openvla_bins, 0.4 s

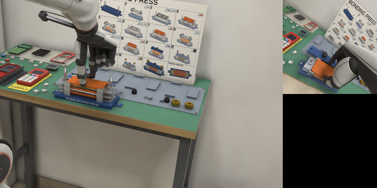R -173 -57 1124, -12 89 43, 30 -38 88, 29, tips 21 32 177, 21 102 178, 9 61 105, -14 57 92, -31 56 84. Base. Camera 523, 9 -90 -43

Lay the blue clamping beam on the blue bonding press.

129 119 124 127 130 124 53 128 128 128 128 128 128 128 128 128 128 128 129 128 128 128 128 128 128
